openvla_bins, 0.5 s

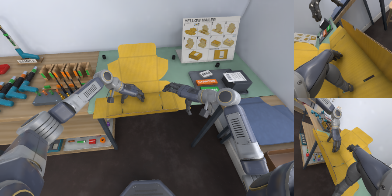R 142 23 663, -31 45 84, -72 -69 11, 96, tips 15 -37 106, 21 129 107, 4 130 108, -13 131 105, -30 124 85. L -85 17 788, 1 53 85, -99 10 -5, 96, tips 15 13 122, 21 -106 124, 4 -107 125, -13 -107 122, -28 -103 103. Base. Camera 1400, 0 -63 -78

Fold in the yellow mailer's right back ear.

169 88 209 50 182 152 255 128 128 128 128 128 128 128 128 128 128 128 128 128 128 128 128 128 128 128 128 128 237 128 128 128 128 128 128 128 129 128 128 128 128 128 128 128 128 128 128
